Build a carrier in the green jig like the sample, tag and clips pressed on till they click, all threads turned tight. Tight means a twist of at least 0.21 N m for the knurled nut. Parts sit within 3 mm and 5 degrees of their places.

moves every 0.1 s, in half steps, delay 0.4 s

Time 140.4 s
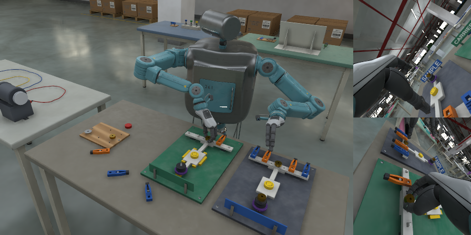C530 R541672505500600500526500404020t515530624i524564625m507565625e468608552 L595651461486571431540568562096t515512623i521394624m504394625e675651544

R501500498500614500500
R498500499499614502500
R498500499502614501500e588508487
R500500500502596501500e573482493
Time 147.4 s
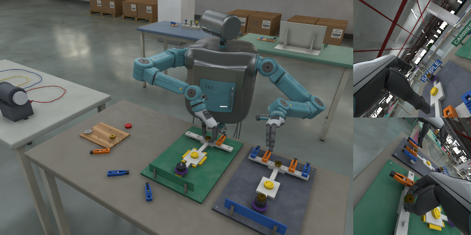C530 R541672505499600500551501414019t514530624i523565625m506564625e463610556 L595651461486571431540568562096t515512623i521394624m504394625e675651544

R501500498500614500500
R501500498499614502500e601506466
R500500500499616502500e603498473
R499498497499616502500
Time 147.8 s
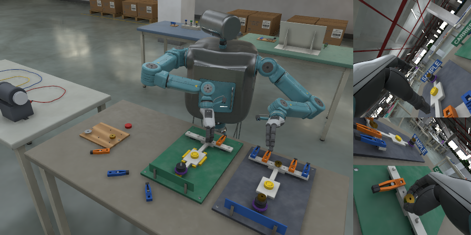C530 R542672505500600500475500403019t515530624i523565625m506564625e477613548 L595651461486571431540568562096t515512623i521394624m504394625e675651544

R498500499502614501500e587500489
R498500499502594501500e571478495
R498498499499550502500
hold
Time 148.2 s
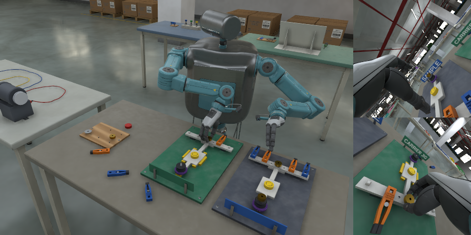C530 R542672504500600499411499454019t514529624i523564625m506563624e497616543 L596651461486571431540568562096t515512623i521394624m504394625e675651544

R498498499502504501500
hold
Rt505515496i500494498m500495498
Rt504510498i500496499m500497499
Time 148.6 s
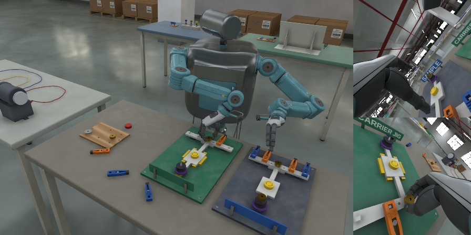C530 R542672504499600498400499494019t512529624i523564625m506563625e506613542 L596651461486571431540568562096t515512623i521394624m504394625e675651544

R497498501503500499500t501502500i500499500m500499500
R495498503504488499500t500499500i499501500m500501500
R497498501504446499500t499499500i499502500m500501500
R499498502503408499500t500498500i500502500m500502500e434486505
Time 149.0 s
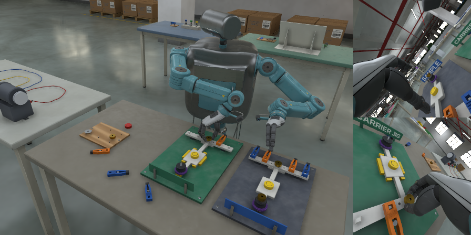C530 R542672504499600499400499495019t512529624i524564625m506564625e506613542 L595651461486571431540568562096t515512623i521394624m504394625e675651544

R499500504501392498500t500498500i500503500m500503500e417494510
R499502502501388498500t500496500i500504500m500504500e409500518
R499500502501388498500i500503500
R499500502500388500500t501498500
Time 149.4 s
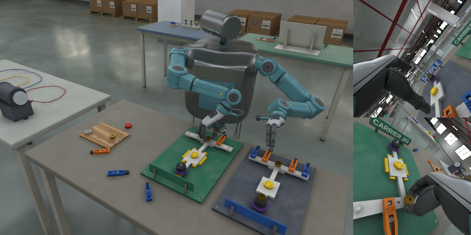C530 R541671505500600501409500459024t512527624i523566625m506565625e499611542 L596651461486571431540568562096t515512623i521394624m504394625e675651544

R499500502500388500500t502499500m500501500
R499500502503390499500m500501500e414490542
R498500499503394499500
R498500499501398498500t501500500
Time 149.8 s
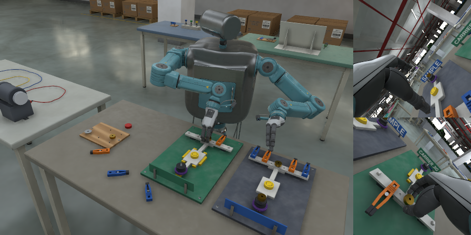C530 R541671505500600500468500405031t512524624i523570625m506569625e479610547 L595651461486571431540568561096t515512623i521394624m504394625e675651544

R499500497501410498500e468488523
R499500497501420498500
R499500497501426498500
R499500497501426498500
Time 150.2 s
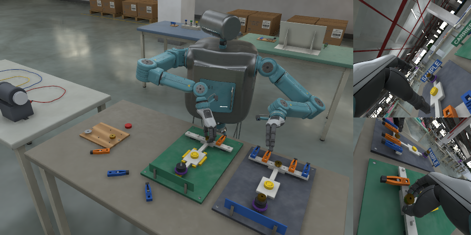C530 R541671505499600501545501411031t514523624i523570625m506570625e464609555 L595651461486571431540568562096t515512623i521394624m504394625e675651544

R501500498501424498500e514530488
R501502498500422500500
R500500500500410500500
R500500500501398498500
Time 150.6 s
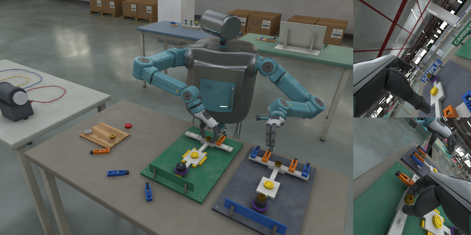C530 R541671505500600501586501449031t515523624i523570625m506570625e462609557 L595651461486571431540568562096t515512623i521394624m504394625e675651544

R502500501501392498500e590522455
R503500499500388500500
R503500499498386499500
R502500501500392500500
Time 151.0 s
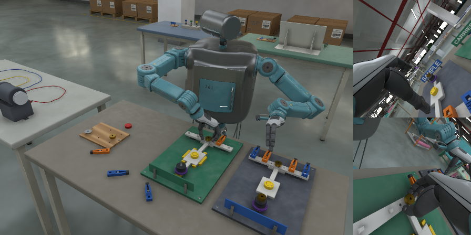C530 R541671505500600501599500512031t515523624i523570625m506570625e471618551 L595651461486571431540568562096t515512623i521394624m504394625e675651544

R499500502499428502500
R500498500499470504500
hold
hold
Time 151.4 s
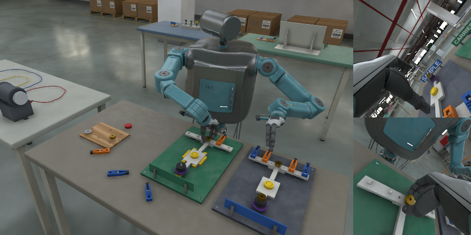C530 R541671505502600501560498580031t515523624i523570625m506570625e496619543 L595651461486571431540568562096t515512623i521394624m504394625e675651544

hold
hold
R498502499
hold
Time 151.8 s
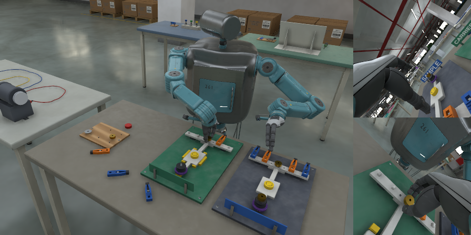C530 R541671505500600501549499587031t515523624i523570625m506570625e501618542 L595651461486571431540568562096t515512623i521394624m504394625e675651544

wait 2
R503502499498500499500t500505500i500495500m501496500
R503502499498502499500
Ri500495500m500496500
Rt500504500i500494500m500495500
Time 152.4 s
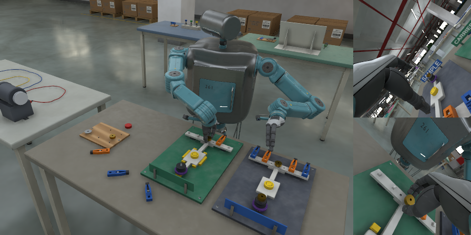C530 R541671504500600501549499587031t515523624i523570625m506570625e501619542 L595651461486571431540568562096t515512623i521394624m504394625e675651544

R500500500500502500500t500501500i500499500m500495500
R500500500500510500500i500498500m500500499e485492502
R500500500498548499500t501511497i499494498m500496498
R498500499498588499500t502520494i499490497m499493497
R497500501500610500500t503521493i499489496m499491497e373506538
